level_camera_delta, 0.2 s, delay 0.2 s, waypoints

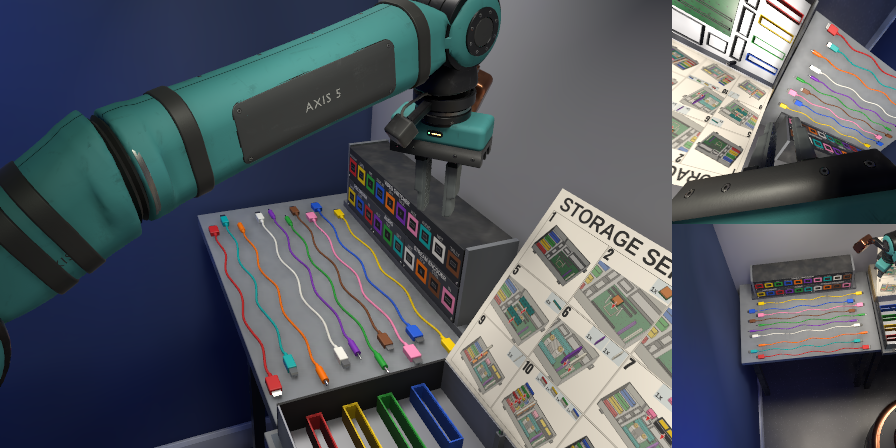R 134 323 649, 6 99 10, -89 0 46, 22. Camera 641, 1 48 88, 100 -2 0

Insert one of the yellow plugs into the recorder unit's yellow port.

R466548564518533488500
